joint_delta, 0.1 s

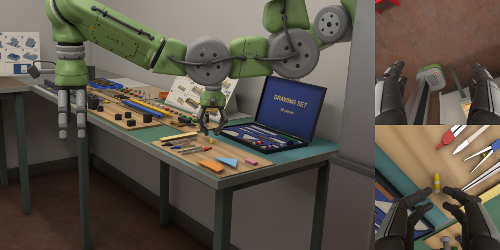R joints -11 48 1 36 148 102 104, 647 -89 39, 0 0 -100, 57 82 0, 20, tips 18 -18 146, 18 18 147, -18 18 146, -18 -18 146. L joints 55 -18 89 45 114 155 -143, 320 531 217, 0 0 -100, 92 -38 0, 126, tips 18 74 147, 18 -74 147, -18 -74 147, -18 74 147. Torso joints 772. Base. Camera -635 862 495, 80 -53 -26, -55 -84 3

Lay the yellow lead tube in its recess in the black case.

R500501497498503493505499t500500500i500499499m500500500r500500500 B500500500
